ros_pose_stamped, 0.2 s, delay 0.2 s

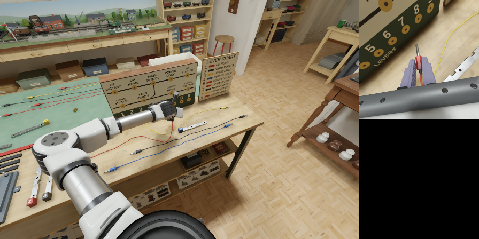R 865 -119 90, 66 -26 -71, -36 -93 1, 14. Base. Head -12 45. Camera 249 -17 664, 69 -15 -71, -21 -98 0
pose: {position: {x: 0.8645, y: -0.1185, z: 0.0901}, orientation: {x: 0.908, y: -0.166, z: 0.376, w: 0.075}}
gripper: {position: 0.0136}
base: {forward: 0.0000, left: 0.0000, turn_left: 0.000}
head: {pan: -0.209, tilt: 0.787}

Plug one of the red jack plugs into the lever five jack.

pose: {position: {x: 0.8739, y: -0.0642, z: 0.0866}, orientation: {x: 0.923, y: 0.020, z: 0.385, w: -0.006}}
gripper: {position: 0.0000}
base: {forward: 0.0000, left: -0.0001, turn_left: 0.000}
